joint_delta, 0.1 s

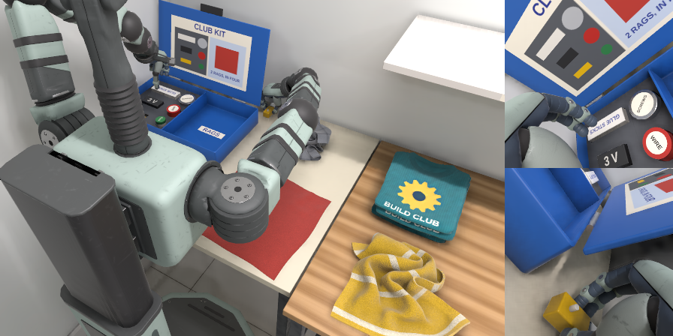R joints 92 -1 44 32 -4 -50 -84, 654 35 24, 11 16 -98, 10 98 17, 18, tips 13 23 104, 20 53 105, 6 55 105, -8 34 50. L joints 169 22 13 130 40 -2 6, 449 290 173, -2 7 -100, -93 -37 0, 56, tips 13 -5 104, 20 -73 105, 5 -74 105, -8 -34 55. Torso joints 639. Base. Camera -334 -482 853, 61 36 -70, 50 -87 -1

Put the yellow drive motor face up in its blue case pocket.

R546543495576495512505485t500510497i499495499m500495498r500500499 L500500500501500500501501t500500500i500500500m500500500r500500499
